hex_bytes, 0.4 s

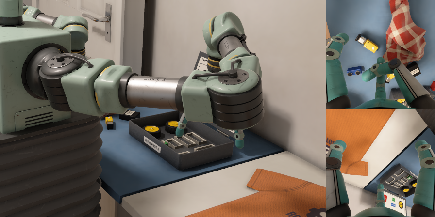R 151 513 1177, 0 100 0, -66 0 75, 142, tips 0 -82 147, 71 41 147, -71 41 147. L -245 640 1694, 0 98 21, 36 -19 91, 63, tips 0 -28 102, 67 -38 147, -12 -7 146. Base. Camera 1494, 2 37 93, 100 -6 0

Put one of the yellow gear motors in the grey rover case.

8008008008008008000008008008008008008008008008007D67C69158018037F38A9800800800800800800800800800800800800
